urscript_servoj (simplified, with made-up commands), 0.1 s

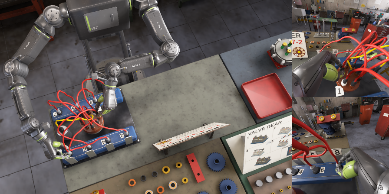R joints 58 54 -60 66 101 -37 23, 644 -334 86, 16 68 -72, 97 -26 -4, 3, tips 16 35 124, 16 60 126, 7 46 61, -10 44 55, -22 42 50. L joints 76 13 -81 101 31 -67 118, 518 -143 179, 13 -67 -73, -98 -19 0, 2, tips 15 -35 124, 16 -60 126, 7 -45 63, -10 -43 56, -22 -41 51. Torso joints 451. Base. Camera 1036 -58 1458, -38 12 -92, 29 96 0
right: servoj([1.0097, 0.9442, -1.0437, 1.1479, 1.7558, -0.6510, 0.4063])
right: rq_move(247)
right: set_thumb([0.016, 0.035, 0.124])
right: set_index([0.016, 0.060, 0.126])
right: set_middle([0.007, 0.046, 0.061])
right: set_ring([-0.010, 0.044, 0.055])
right: set_little([-0.022, 0.042, 0.050])
left: servoj([1.3184, 0.2208, -1.4069, 1.7559, 0.5490, -1.1775, 2.0603])
left: rq_move(250)
left: set_thumb([0.015, -0.035, 0.124])
left: set_index([0.016, -0.060, 0.126])
left: set_middle([0.007, -0.045, 0.063])
left: set_ring([-0.010, -0.043, 0.056])
left: set_little([-0.022, -0.041, 0.051])
set_torso([0.451])
set_base([0.000, 0.000, 0.0000])

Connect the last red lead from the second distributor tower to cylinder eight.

right: servoj([0.9697, 0.9534, -1.0371, 1.1633, 1.7647, -0.6257, 0.3917])
right: rq_move(255)
right: set_thumb([0.018, 0.053, 0.117])
right: set_index([0.019, 0.040, 0.118])
right: set_ring([-0.010, 0.044, 0.054])
left: servoj([1.3181, 0.2195, -1.4072, 1.7542, 0.5489, -1.1772, 2.0600])
left: rq_move(255)
left: set_thumb([0.016, -0.047, 0.120])
left: set_index([0.017, -0.048, 0.122])
left: set_ring([-0.010, -0.042, 0.056])
left: set_little([-0.021, -0.041, 0.051])
set_base([0.000, 0.000, -0.0001])
